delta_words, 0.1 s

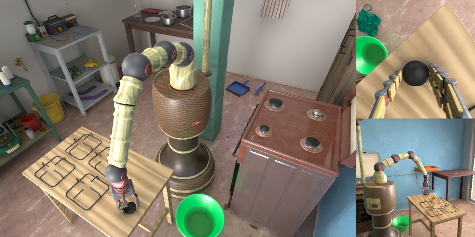R -276 992 506, 0 100 0, -94 0 -35, 60. Base. Camera 1658, -3 66 75, 100 4 0

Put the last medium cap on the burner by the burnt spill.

R right 2 up 33 tipnear 1 ccw 1 close 4 B500500500
